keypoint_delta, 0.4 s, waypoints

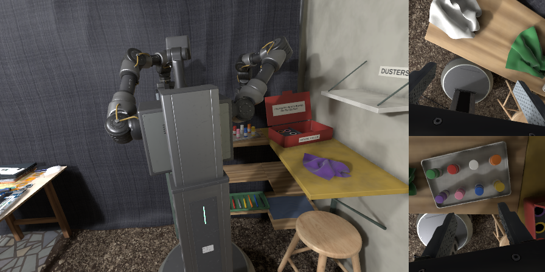R 236 330 1351, -1 100 7, 97 0 23, 58. L -251 254 1336, 0 100 0, 97 0 25, 110. Base. Camera 548, -3 36 93, 100 8 0

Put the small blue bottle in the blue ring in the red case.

R503608493513498521482497513 L500500500 B500500500
